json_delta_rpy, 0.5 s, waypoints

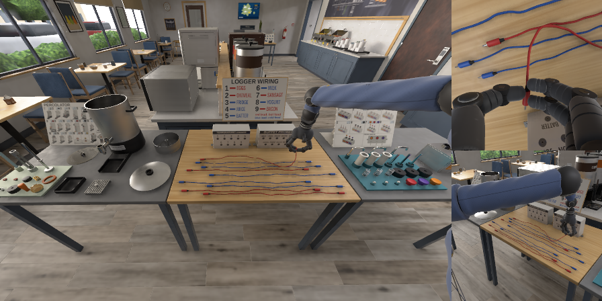R 898 -443 77, 6 -2 -100, 32 95 0, 2, tips 0 -14 159, 15 9 160, -15 13 161. Base. Camera 143 -7 711, 77 0 -64, 0 -100 0

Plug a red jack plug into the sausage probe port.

{"arm": {"position": {"x": 47.7, "y": 68.2, "z": -31.8}, "rotation": {"roll": -0.1, "pitch": -0.1, "yaw": 19.9}, "grip": 0.00, "thumb": {"thumb_x": 0.0, "thumb_y": 16.0, "thumb_z": -11.0}, "index": {"index_x": 0.0, "index_y": -12.0, "index_z": -8.0}, "middle": {"middle_x": 0.0, "middle_y": -15.0, "middle_z": -8.0}}}
